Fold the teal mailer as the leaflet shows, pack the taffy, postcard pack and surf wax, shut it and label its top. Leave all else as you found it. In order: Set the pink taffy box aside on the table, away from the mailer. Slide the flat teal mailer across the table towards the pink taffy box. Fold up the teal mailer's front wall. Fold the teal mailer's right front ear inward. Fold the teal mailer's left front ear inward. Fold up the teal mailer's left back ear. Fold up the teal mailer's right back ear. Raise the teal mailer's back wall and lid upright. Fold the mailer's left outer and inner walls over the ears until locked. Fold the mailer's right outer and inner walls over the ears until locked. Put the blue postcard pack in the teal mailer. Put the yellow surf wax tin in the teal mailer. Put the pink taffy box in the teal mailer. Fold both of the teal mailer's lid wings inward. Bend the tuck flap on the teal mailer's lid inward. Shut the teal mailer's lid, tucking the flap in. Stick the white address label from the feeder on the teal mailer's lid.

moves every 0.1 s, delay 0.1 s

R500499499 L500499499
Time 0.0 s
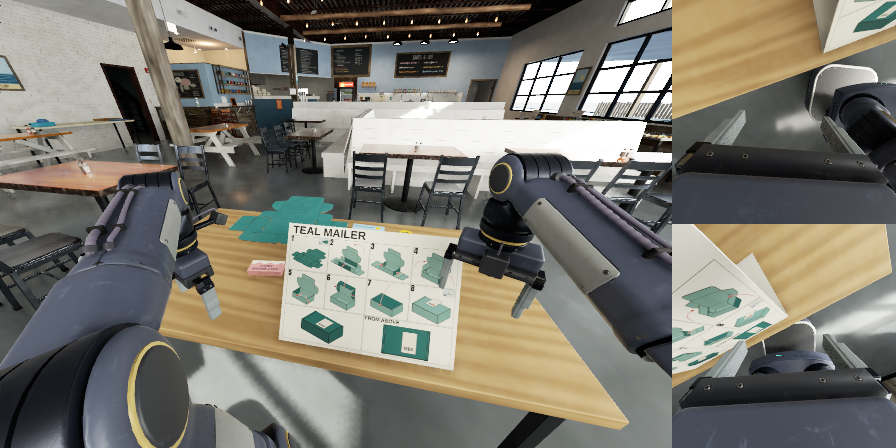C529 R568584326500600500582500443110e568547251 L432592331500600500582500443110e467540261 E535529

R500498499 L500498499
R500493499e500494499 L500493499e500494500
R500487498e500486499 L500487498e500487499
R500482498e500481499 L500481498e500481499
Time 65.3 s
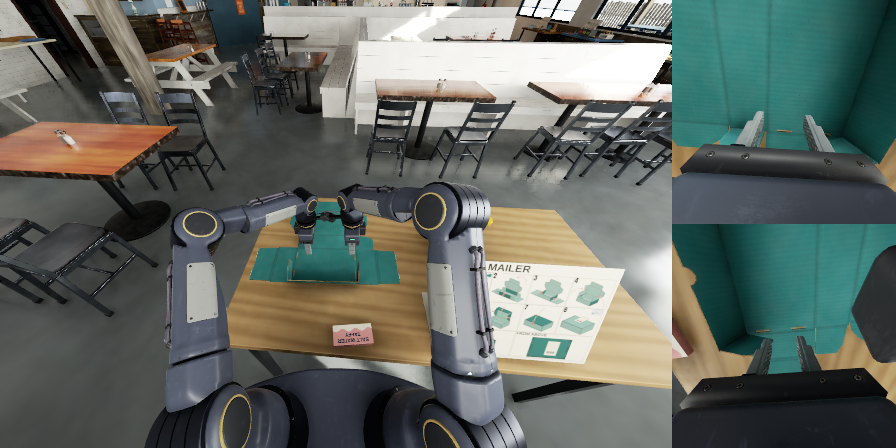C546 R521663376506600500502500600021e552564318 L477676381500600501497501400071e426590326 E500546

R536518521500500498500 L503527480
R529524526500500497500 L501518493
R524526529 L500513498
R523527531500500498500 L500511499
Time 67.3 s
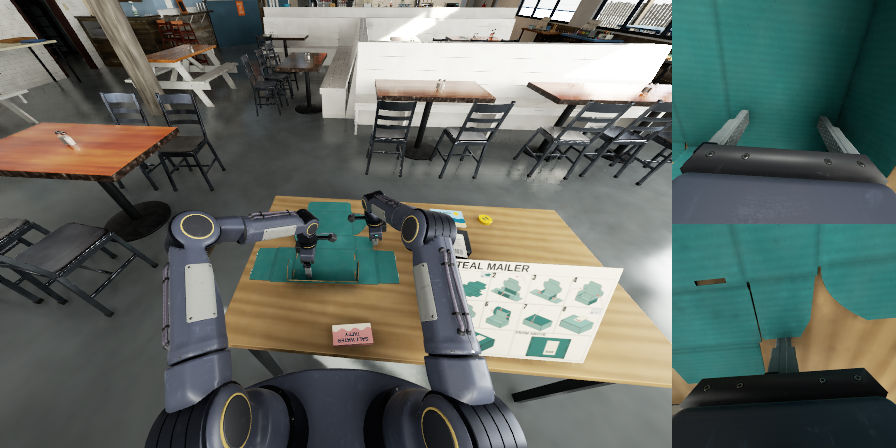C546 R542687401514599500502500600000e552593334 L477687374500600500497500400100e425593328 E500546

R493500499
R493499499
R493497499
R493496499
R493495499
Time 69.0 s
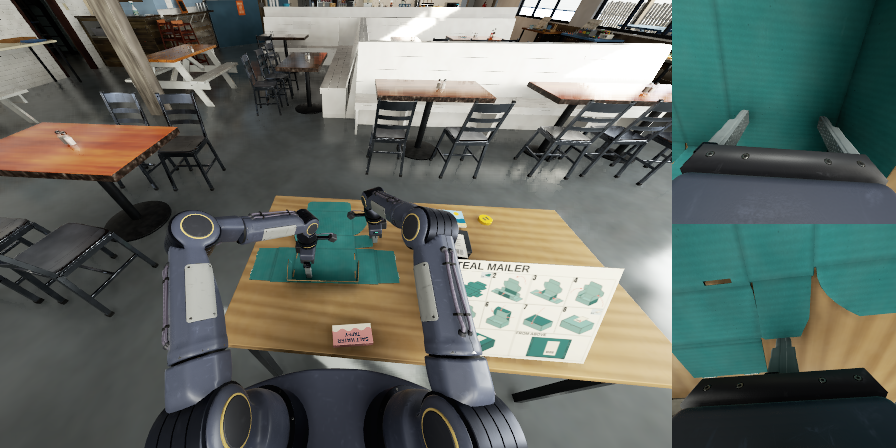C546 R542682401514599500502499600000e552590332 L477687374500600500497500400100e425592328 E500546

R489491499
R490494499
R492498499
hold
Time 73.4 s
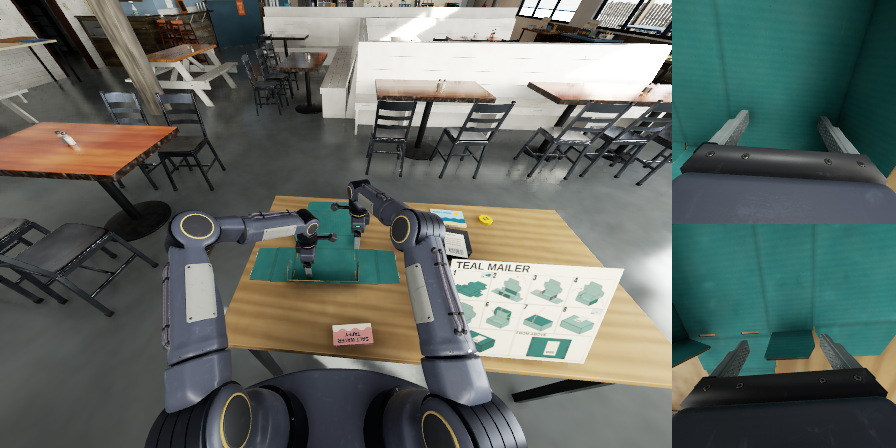C546 R522677400500600495502505600102e547593333 L477687374500600500497500400100e425592328 E500546

hold
R500500495
R500499491
R500496489
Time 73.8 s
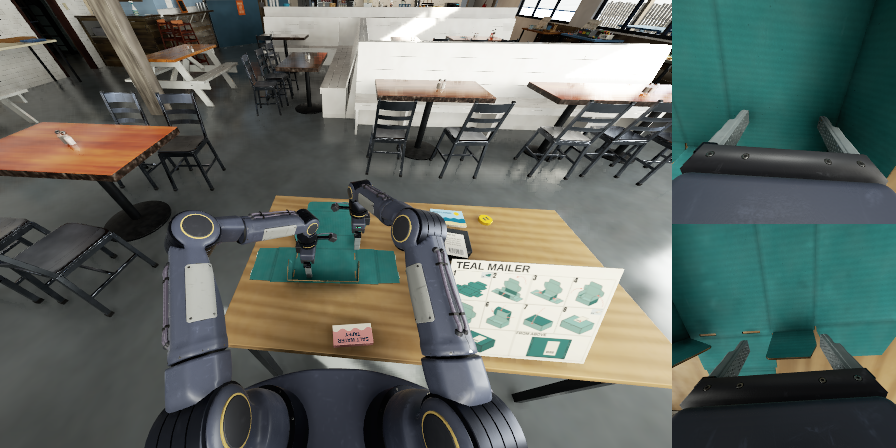C546 R522677398500600495502505600102e547591332 L477687374500600500497500400100e425592328 E500546

R500493489
R500490487497500500500
R499487485494499500500
R499487483492499500500
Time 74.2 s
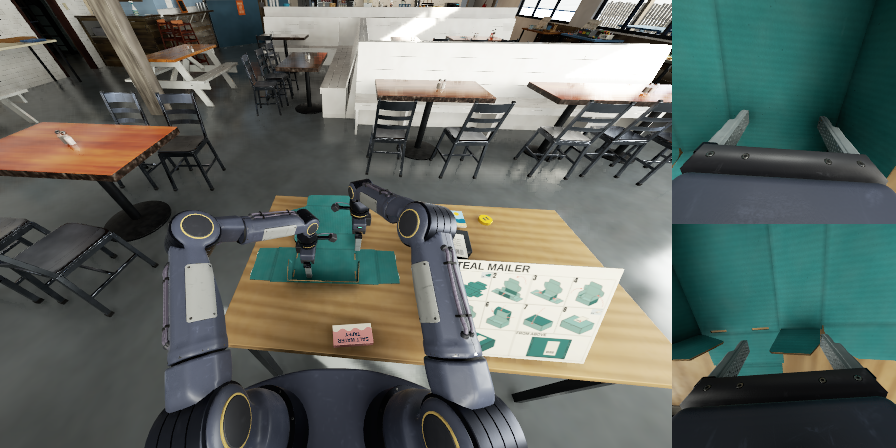C546 R522672394500600493501507600103e549585330 L478687374500600500497500400100e425592327 E500546

R499487481491500500500
R498490478492500500500
R498493476494500501500
R499496476495500500500
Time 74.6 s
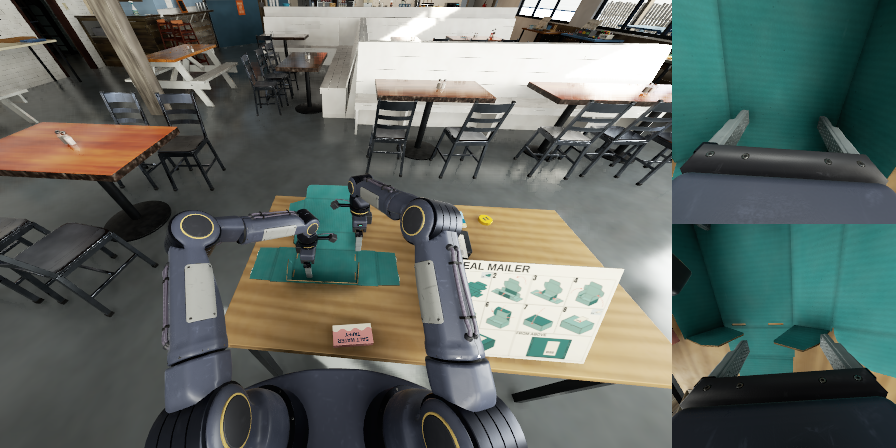C546 R522666387500599486501514599103e550580328 L478687374500600500496500400100e425592328 E500546

R500499476495500500500
R500502475495500500500
R500505475
R500510476497500500500
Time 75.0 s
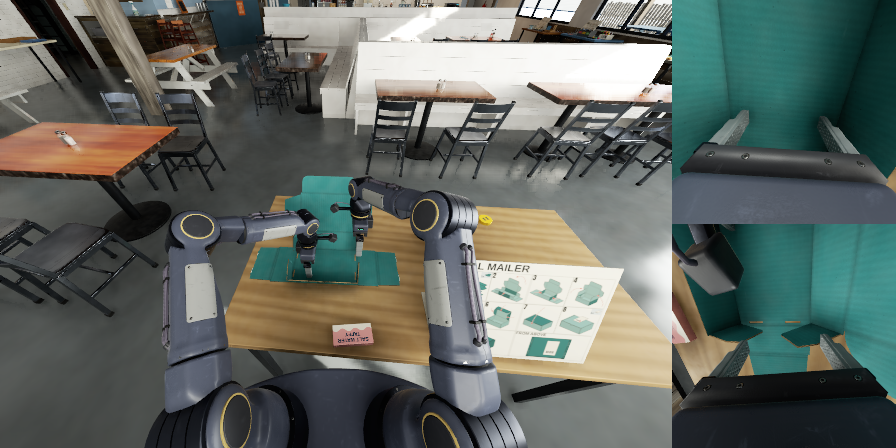C546 R521664378500599485501515599102e553573325 L478687374500600500496500400100e425593328 E500546

R500513478499500500504
R500515483501500500500
R501516489502500500487
R501517495501500500500
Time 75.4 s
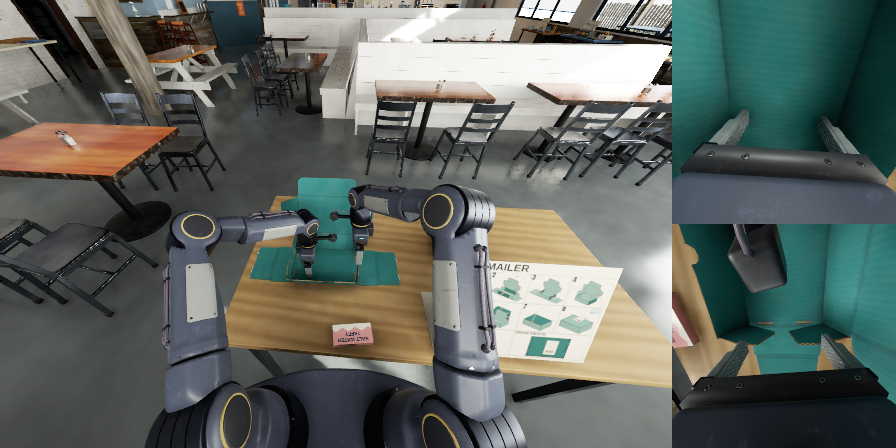C546 R521666374499600493502507600106e554567321 L478687375500600500496500400100e426593329 E500546

R501518500499500499466
R501519501498500499500
R502518502499500500465
R502517503501500500500
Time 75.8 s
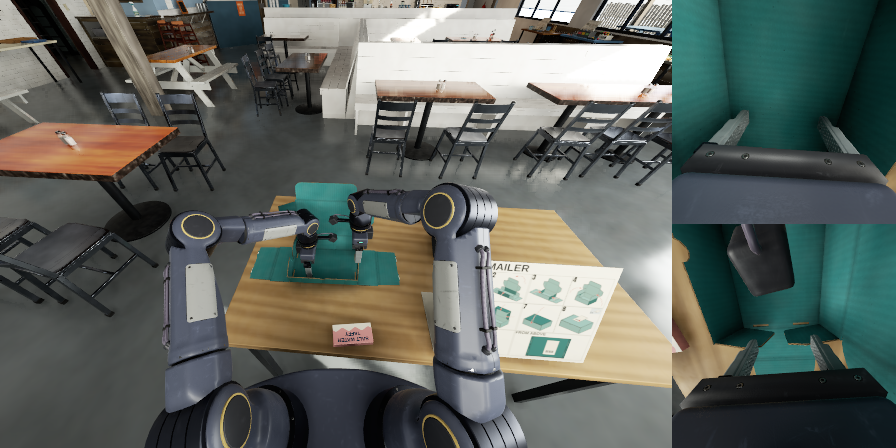C546 R521668375500600498502502600058e554567321 L478687375500600500496500400100e426593328 E500546

R502514503503500500500
R502514502502500500500
R502514501
hold
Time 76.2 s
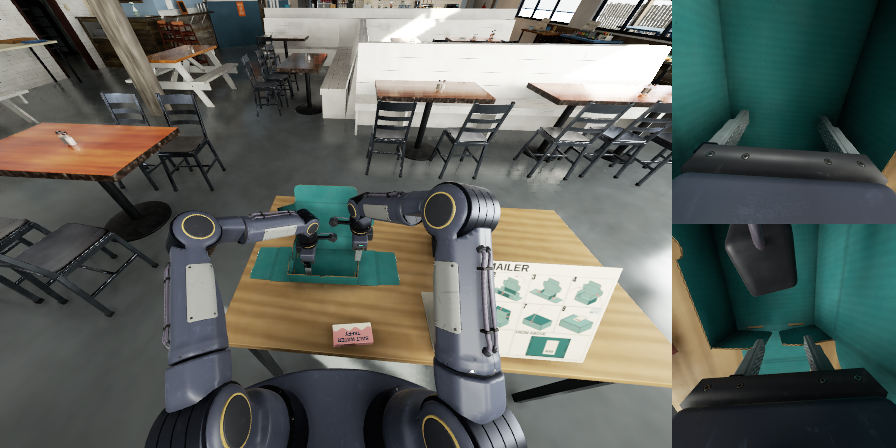C546 R521669377500600504502496600056e553565320 L478687375500600500496500400100e426593329 E500546

hold
R502516501498500500484 L499500495
R502518501499500500500 L500489492500499500480
L501475494e494485492
L501466497501498500500e494481490
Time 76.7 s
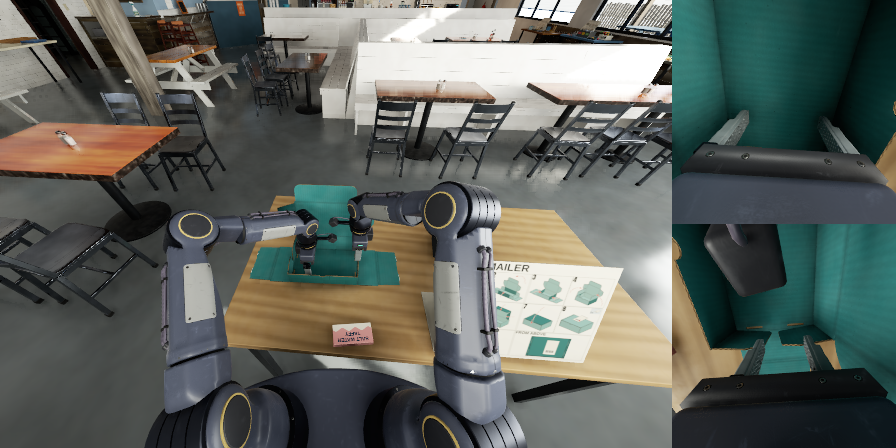C546 R521669377501600505502495600056e553565319 L478683373500600500497500400100e424589327 E500546

L496465497501492500500e495478489
L492466497501485501500e494476487
L484470496500482501500
L478475498500482501500
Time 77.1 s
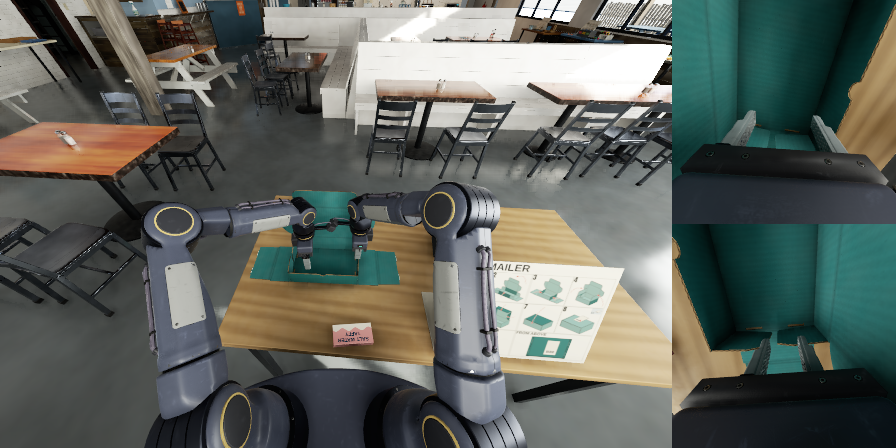C546 R521670377500600504502496600039e553565319 L474667371499600501517502401080e421579320 E500546

L471484500501482501500
L467492501501482501500
L465496503501481501500
L465499504501482501500
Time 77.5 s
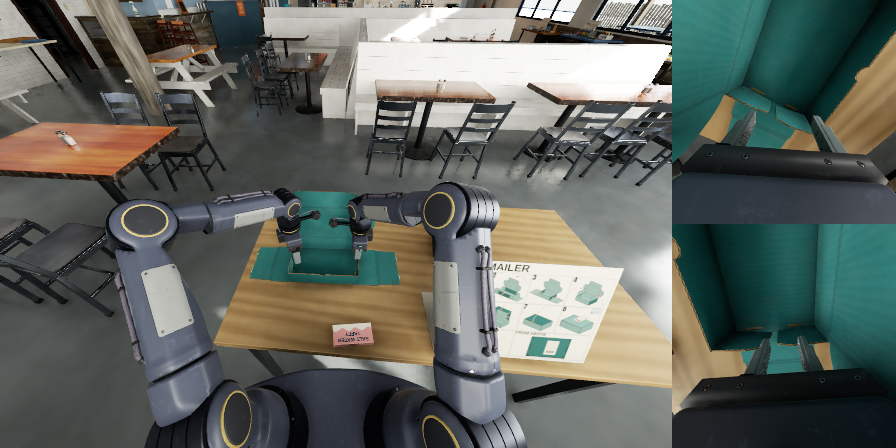C546 R521670377500600504502496600039e553565320 L462662371498600502540503408080e416573314 E500546

L464501504501482501500
L465501503501482501500e487499491
L465500503501481501500
L465501503501482501500
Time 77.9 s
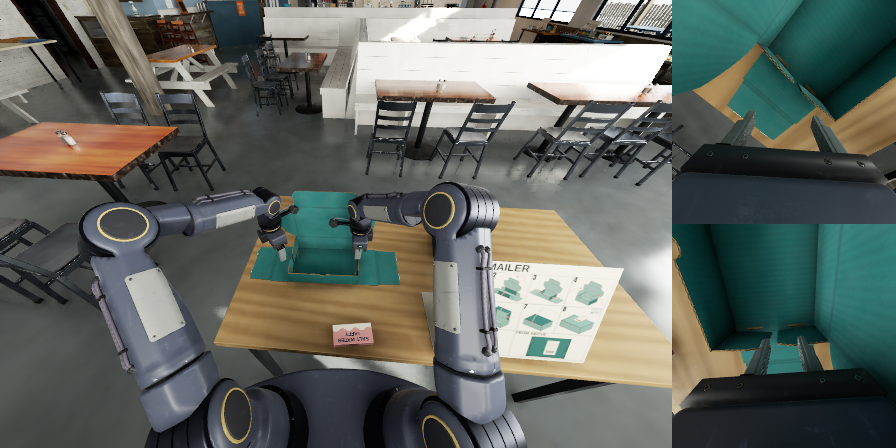C546 R521670377500600504502496600039e554565320 L444662372496600503567505426080e410572309 E500546

L466502504501482501500
L466502504501482501500
L466504504501482501500
L467508503501482501500
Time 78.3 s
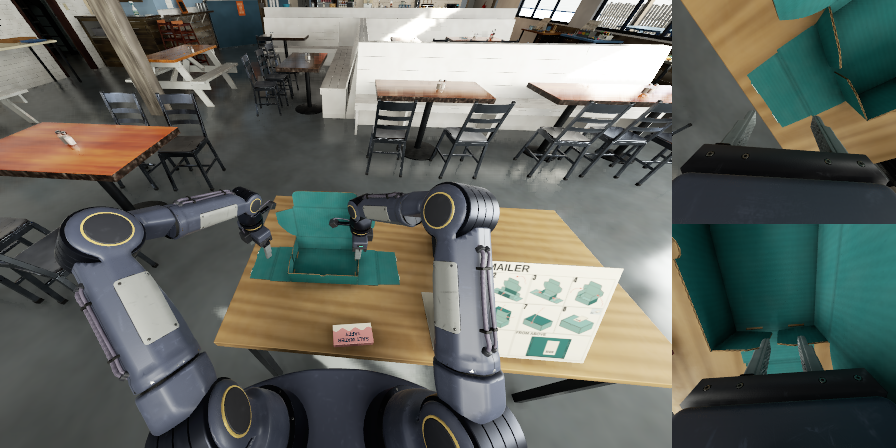C546 R521670377500600504502496600039e553565320 L430663374494600503583507445080e407572306 E500546

L469515504500482501500
L472520504500482501500e492514504
L477524504501482501500
L479528504502482502500
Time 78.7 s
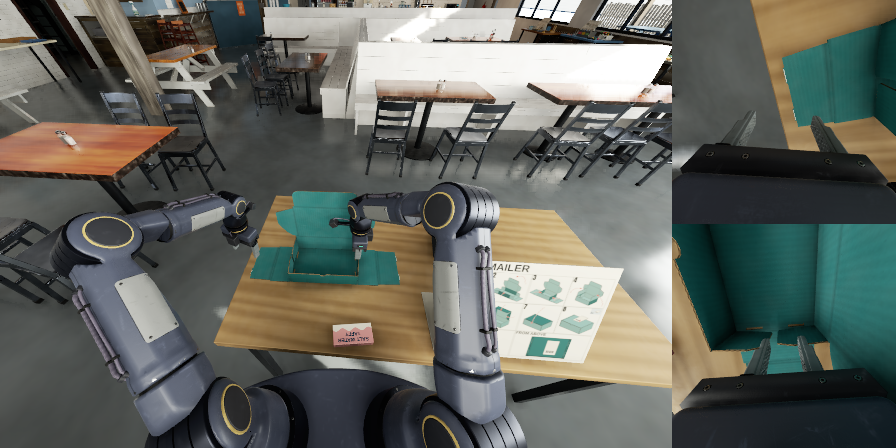C546 R521670377500600504502496600039e554565320 L417670375492600501595508470080e404577308 E500546

L481529504501482502500
L483527504501483501500
L490522502501489500500
L499514500
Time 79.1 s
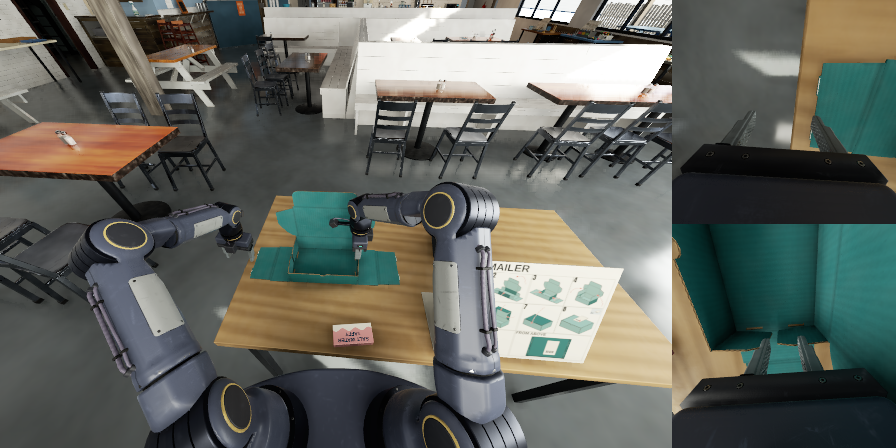C546 R521670376501600504502496600039e554565319 L408683377490600500599510495080e403584311 E500546

L502508500
L502505500
L501502500
hold
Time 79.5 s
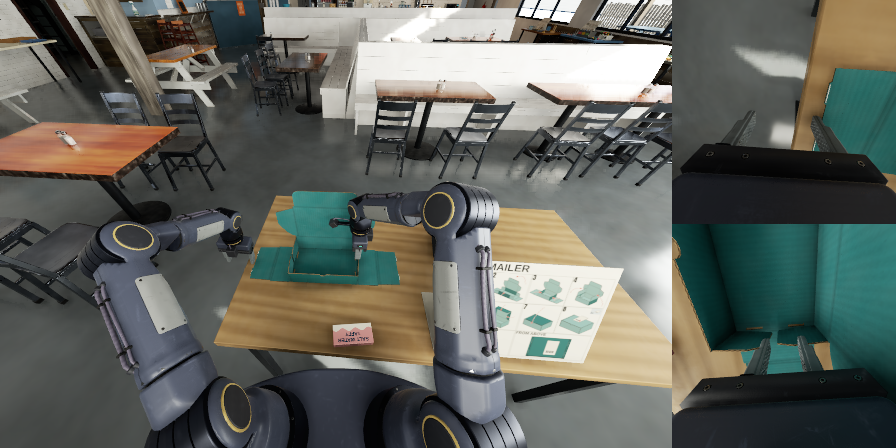C546 R521670377501600504502496600039e554566320 L408686377491600501599509496080e403585312 E500546

hold
L505501501
L509502502
L510501502
L508500501
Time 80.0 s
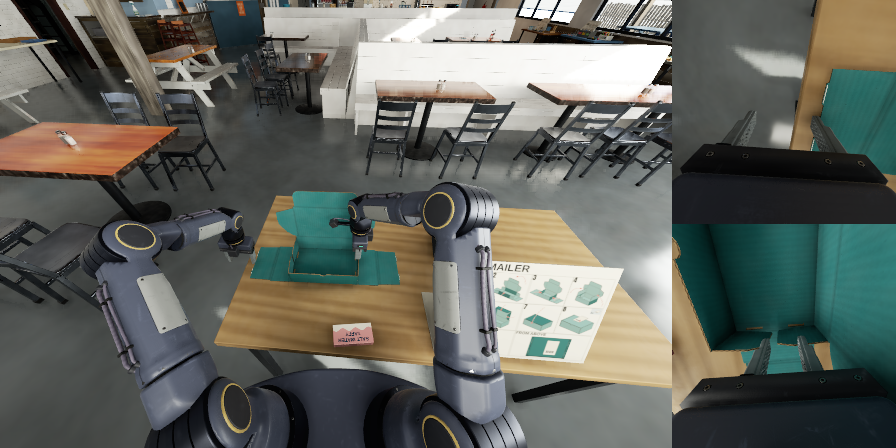C546 R522670377501600504502496600039e554566320 L410686378490600501599510496079e404585313 E500546

hold
hold
L505498501
L505497501
L505495501
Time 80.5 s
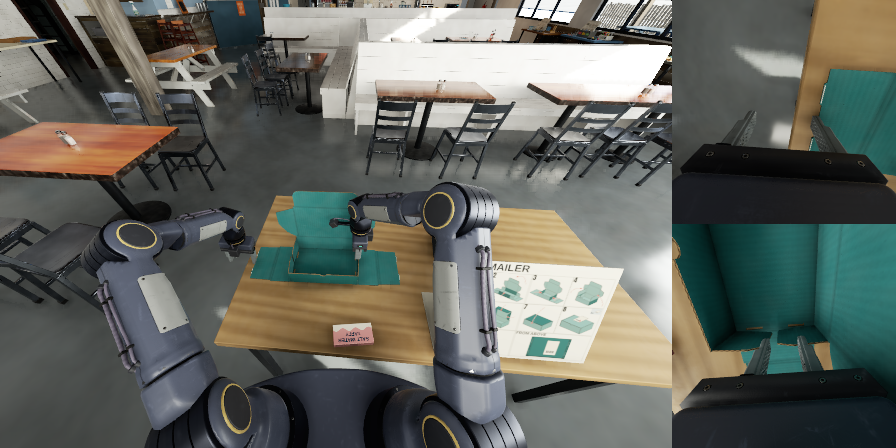C546 R522670377501600504502496600039e554566320 L410686377490599501599510496079e404584313 E500546

L504494500
L499496501
L494500501500500497500
L495504501500500497500
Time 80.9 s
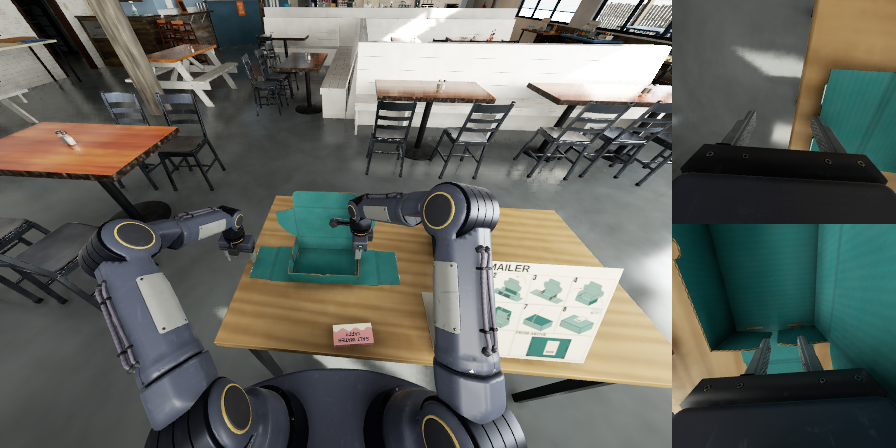C546 R521670377500600504502496600039e554565320 L409685378490600501599510496080e403584312 E500546

L499507500500500498500
L506504500e497505500
L511500499e500501500
L510499499502500499500
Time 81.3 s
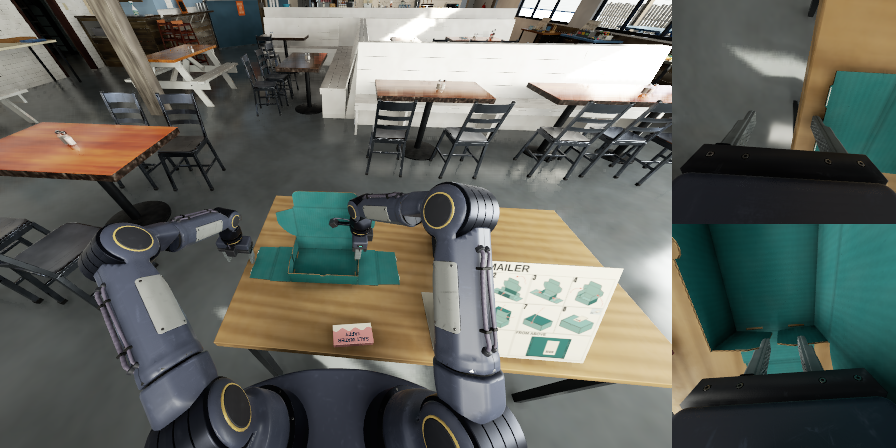C546 R521670377501600504502496600039e554566320 L410687378493600501600507496080e402586312 E500546

L506497500505500497500
L506494500509501494500
L507491500513501492500
L509490500511502489500
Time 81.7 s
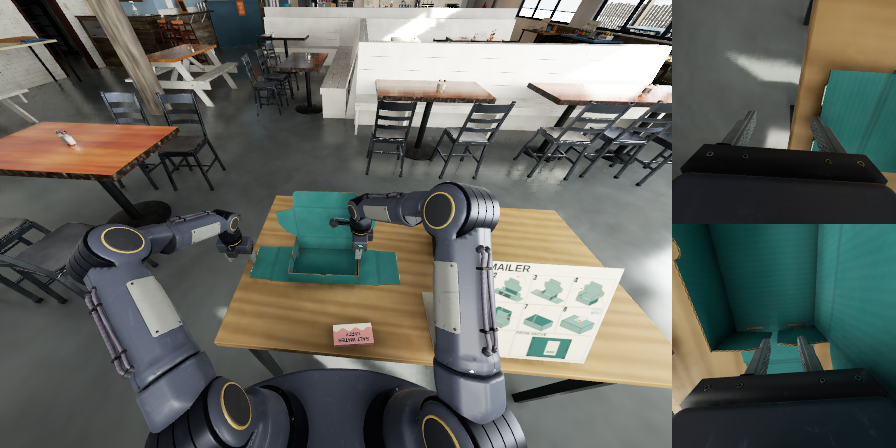C546 R522670377501600504502496600039e554565320 L410685377498599511600502497079e398582306 E500546

L511489501508502486500
L515489502504503483500
L520490501501504482500
L523491501498504482500
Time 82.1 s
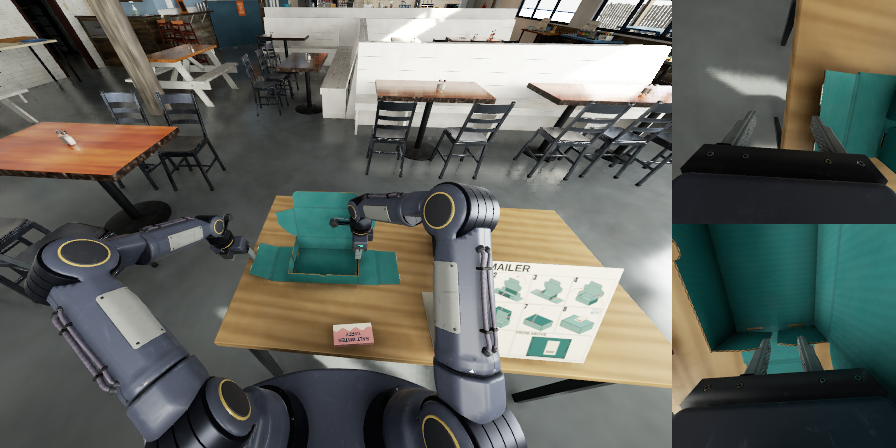C546 R522670377501600504502496600039e554565320 L414680378519596520598482493079e391585299 E500546

L527491500495504481500
L530487499494504483500
L528481499495503486500
L528479498494502490500
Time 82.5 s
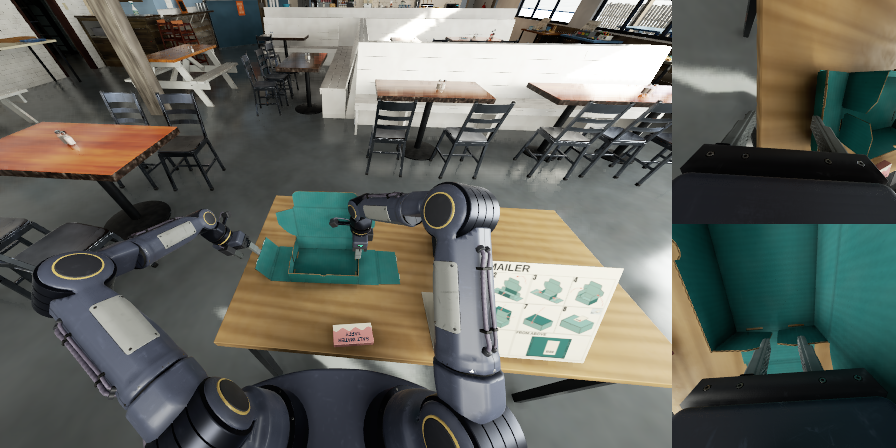C546 R522670377500600504502496600039e554565320 L424675378543589513590458490080e388592300 E500546

L529479498493501494500e506499507
L532481497493501498500
L533484497494500500500
L536488497494500500500
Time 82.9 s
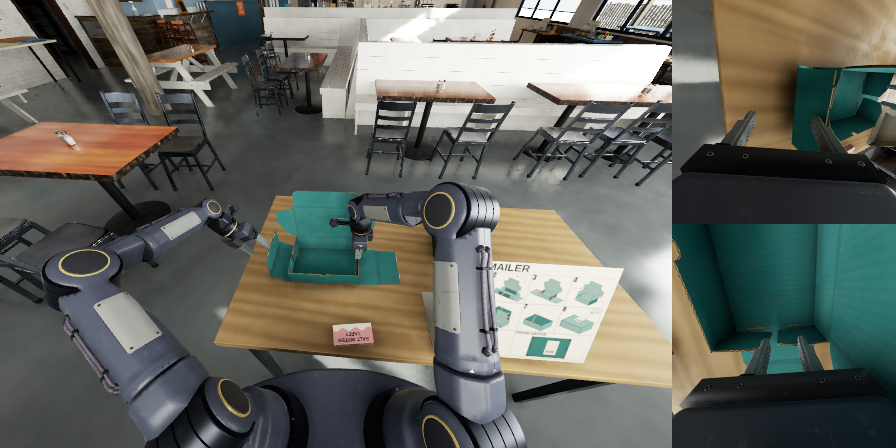C546 R522670377500600504502496600039e554565320 L436666377550586503586450493080e392589303 E500546

L536492497495500500500
R502513499 L534498497
L532503498
L529507498
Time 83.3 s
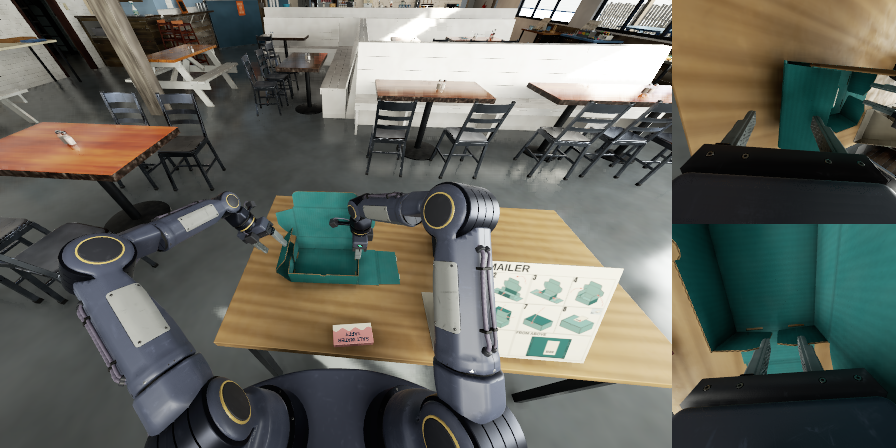C546 R521670377501600504502496600039e554566320 L451664376551586499586449496080e397587308 E500546

L526510498500500500496
L525510499e506507509
L522507499500501499500
L513503499
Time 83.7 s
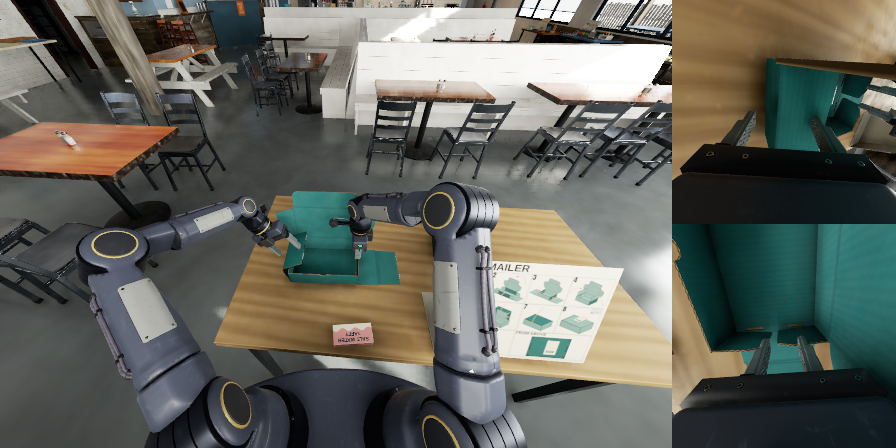C546 R521670377501600504502496600039e553566320 L463667376552586499586448496076e400589312 E500546

L505501499
hold
hold
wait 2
L506503500500500502494
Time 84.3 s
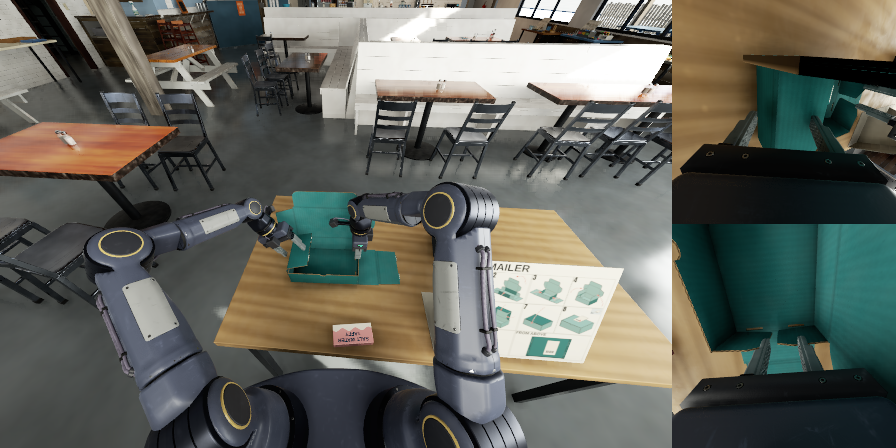C546 R521670377501600504502496600039e553566320 L464668375552585499585448496076e400589312 E500546

L511506501500500505486
L509508501500500510500
L504508500501500514476
L499508501505499516500
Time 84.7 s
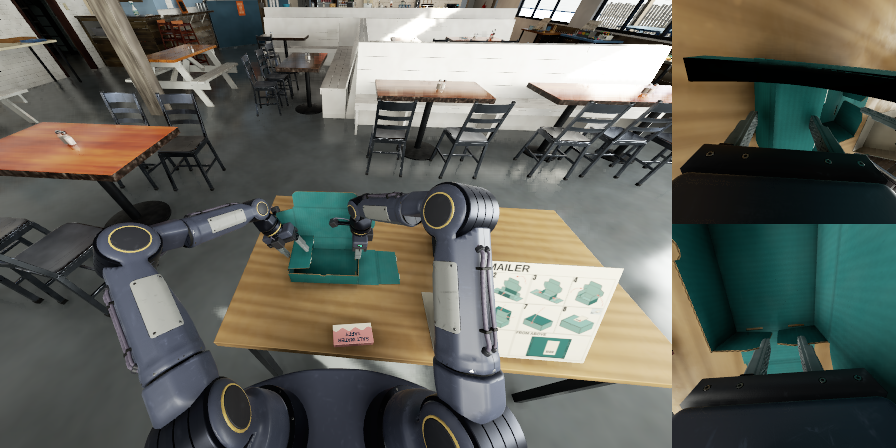C546 R521670377501600504502496600039e553566320 L467670376543590499590457496061e407585315 E500546

L498508503508499515489
L498508504509499512500
L500507504509500509500
L499507504509499508500
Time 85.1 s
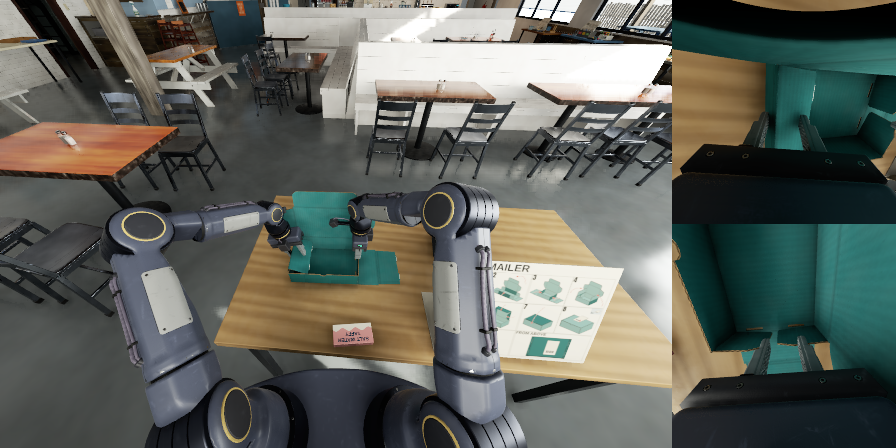C546 R521670377500600504502496600039e553566320 L466674377522597511598479494043e414577316 E500546

L498507505509499507493
L498508505508499507500
L499508505508498506500
L498509505508498507500
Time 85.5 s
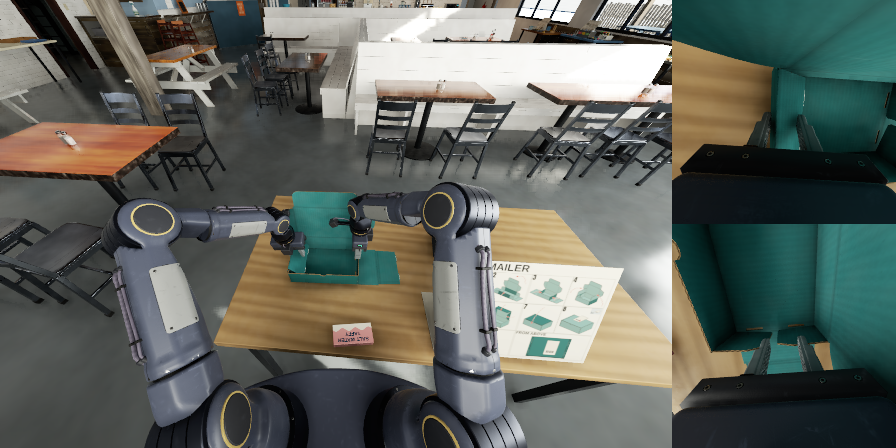C546 R521670377500600504502496600039e553566320 L465677379513597522599489493036e420573316 E500546

L497510506509498507492
L495512507512497506500e525491503
L496514508514498504490
L495513505510499502490
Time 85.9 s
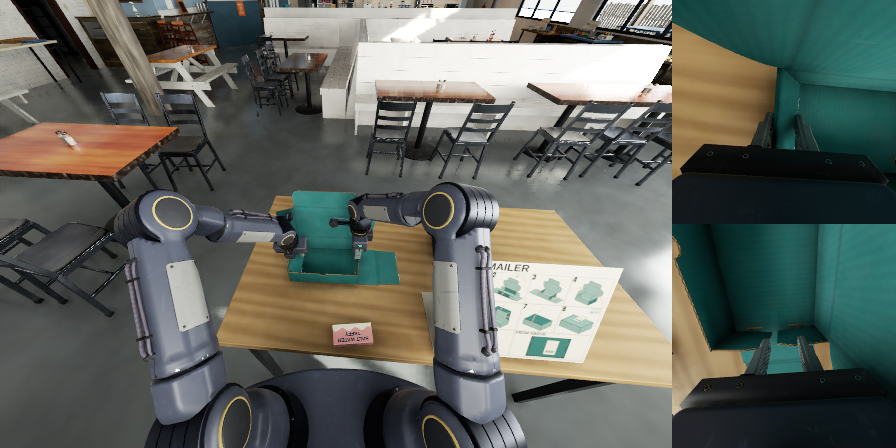C546 R521670377500600505502495600039e553566320 L464679382503592538600498496026e431567317 E500546

L496511503504500500490
L496510503501499501490
L496507503500499501491
L496505503500499501492
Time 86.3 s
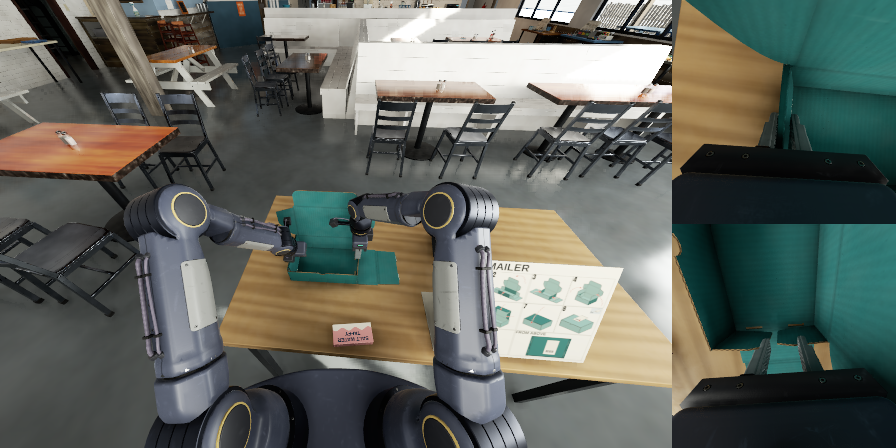C546 R521670377500600505502495600039e553566320 L462680382503590544600499496015e433566317 E500546

L497503503500499501493
L498503503500499501494
L499502503500499501495
L499502503500499501495
